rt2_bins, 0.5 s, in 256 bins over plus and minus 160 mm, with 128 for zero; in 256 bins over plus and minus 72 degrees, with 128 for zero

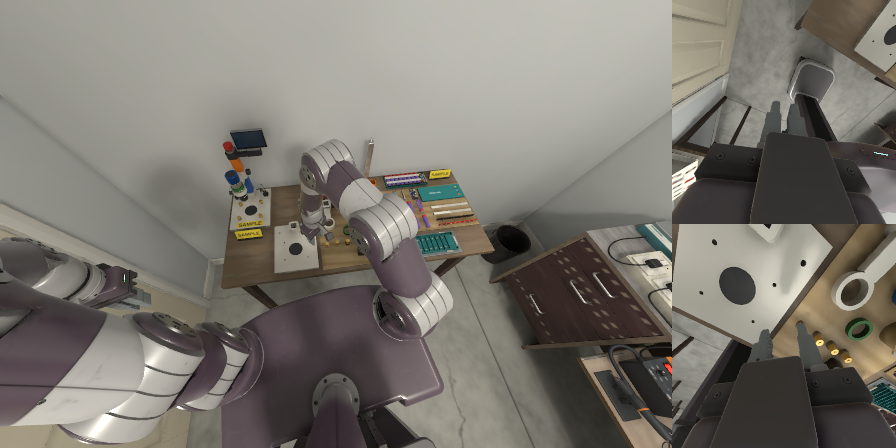R 432 -54 95, 0 0 -100, 60 -80 0, 37. L 232 372 378, 0 0 -100, 14 -99 0, 13. Base. Camera 7 -17 892, 50 -14 -86, -27 -96 0

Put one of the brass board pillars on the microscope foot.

0 125 97 105 128 128 151 153 128 128 128 128 128 128 220 128 128 128
